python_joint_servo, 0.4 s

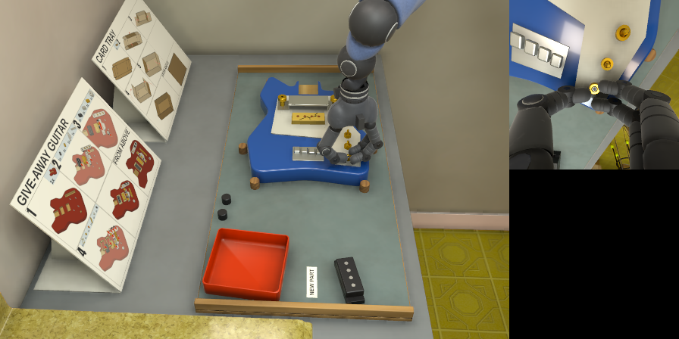R joints 123 39 -123 120 -68 17 -49, 661 -209 61, -1 0 -100, -82 -58 1, 4, tips 0 -16 159, 15 15 161, -15 6 158. Torso joints 546. Base. Camera 490 762 911, 29 -68 -67, -93 -35 -5
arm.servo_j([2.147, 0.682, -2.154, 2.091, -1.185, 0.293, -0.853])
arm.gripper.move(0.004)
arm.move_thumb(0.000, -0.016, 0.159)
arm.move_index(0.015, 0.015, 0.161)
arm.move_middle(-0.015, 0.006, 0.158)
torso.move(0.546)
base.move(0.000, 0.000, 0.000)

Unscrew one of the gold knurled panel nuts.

arm.servo_j([2.174, 0.678, -2.190, 2.101, -1.161, 0.297, -1.399])
arm.gripper.move(0.002)
torso.move(0.545)
